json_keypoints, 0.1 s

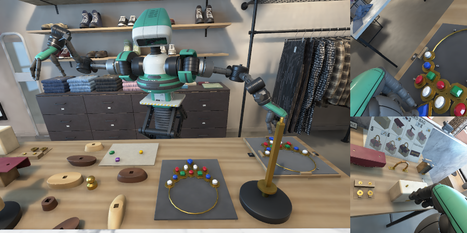R 449 -389 312, 0 0 -100, 94 -34 0, 96, tips 15 -12 123, 21 106 124, 4 106 125, -13 107 122, -28 104 102. L 292 653 59, 1 -1 -100, -10 -100 1, 0, tips 16 -36 124, 16 -58 126, 7 -43 74, -10 -40 66, -21 -39 60. Base. Camera 1066 451 421, -88 -29 -38, -30 95 -3
{"right": {"points": [449.5, -388.8, 432.0, 394.6, -369.3, 312.2, 503.6, -408.9, 311.9], "thumb": [14.9, -12.0, 123.1], "index": [21.1, 105.6, 124.2], "middle": [3.9, 106.3, 125.3], "ring": [-12.6, 106.7, 121.6], "little": [-28.1, 104.4, 102.2]}, "left": {"points": [290.4, 654.6, 178.9, 290.7, 643.4, 59.0, 292.6, 663.3, 58.8], "thumb": [15.8, -36.3, 124.4], "index": [15.7, -58.2, 125.6], "middle": [6.6, -43.4, 74.3], "ring": [-9.6, -40.4, 66.1], "little": [-20.9, -38.7, 59.7]}, "base": [0.0, 0.0, 0.000]}

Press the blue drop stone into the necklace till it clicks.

{"right": {"points": [448.8, -390.6, 431.6, 394.0, -370.9, 311.8, 503.0, -410.6, 311.5]}, "left": {"points": [294.8, 649.5, 224.3, 294.1, 628.6, 104.5, 298.0, 668.0, 104.1], "thumb": [14.8, -19.9, 124.4], "index": [14.8, -74.0, 125.5], "middle": [6.6, -43.3, 74.3], "ring": [-9.7, -40.3, 65.6], "little": [-20.7, -38.6, 59.8]}, "base": [-0.1, -0.1, 0.000]}
